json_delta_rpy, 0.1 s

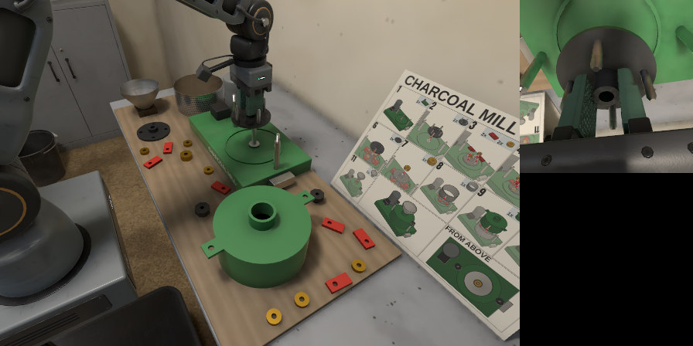R 534 123 173, 1 0 -100, -2 100 0, 24. Base. Camera 243 -420 521, 37 64 -67, 87 -50 1

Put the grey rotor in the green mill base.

{"arm": {"position": {"x": 3.3, "y": -0.3, "z": -3.0}, "grip": 0.00}}
